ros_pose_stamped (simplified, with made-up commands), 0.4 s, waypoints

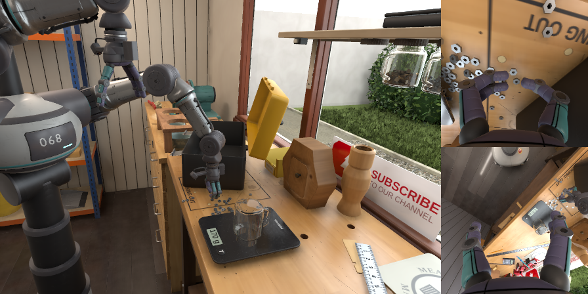R 325 22 357, 0 0 -100, 0 100 0, 83, tips 0 -50 96, 8 49 97, -8 49 97. L 380 285 19, 0 0 -100, -79 62 0, 14, tips 0 13 84, 8 -12 85, -8 -12 84. Camera 722 -346 462, -42 83 -37, 89 46 3
right_pose: {position: {x: 0.3247, y: 0.0225, z: 0.3573}, orientation: {x: 0.001, y: -1.000, z: 0.000, w: 0.000}}
right_gripper: {position: 0.0832}
right_thumb: {thumb_x: 0.0000, thumb_y: -0.0498, thumb_z: 0.0961}
right_index: {index_x: 0.0076, index_y: 0.0490, index_z: 0.0969}
right_middle: {middle_x: -0.0076, middle_y: 0.0490, middle_z: 0.0969}
left_pose: {position: {x: 0.3796, y: 0.2847, z: 0.0186}, orientation: {x: -0.439, y: 0.899, z: 0.002, w: 0.001}}
left_gripper: {position: 0.0137}
left_thumb: {thumb_x: 0.0000, thumb_y: 0.0132, thumb_z: 0.0840}
left_index: {index_x: 0.0076, index_y: -0.0118, index_z: 0.0850}
left_middle: {middle_x: -0.0076, middle_y: -0.0117, middle_z: 0.0844}

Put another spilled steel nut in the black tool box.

right_pose: {position: {x: 0.3245, y: 0.0228, z: 0.3573}, orientation: {x: 0.001, y: -1.000, z: 0.000, w: 0.000}}
left_pose: {position: {x: 0.3795, y: 0.2823, z: 0.0122}, orientation: {x: -0.463, y: 0.886, z: 0.001, w: 0.001}}
left_gripper: {position: 0.0135}
left_index: {index_x: 0.0076, index_y: -0.0123, index_z: 0.0843}
left_middle: {middle_x: -0.0076, middle_y: -0.0119, middle_z: 0.0845}
